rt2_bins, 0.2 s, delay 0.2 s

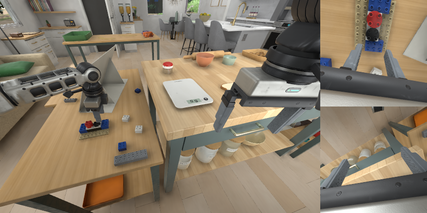R 291 -179 269, 0 0 -100, 0 100 0, 110. L 497 293 83, -3 13 -99, 98 19 0, 48. Base. Camera 125 3 462, 76 2 -65, 3 -100 0

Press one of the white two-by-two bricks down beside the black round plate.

0 128 128 128 128 128 128 0 142 100 121 118 128 105 145 128 128 128
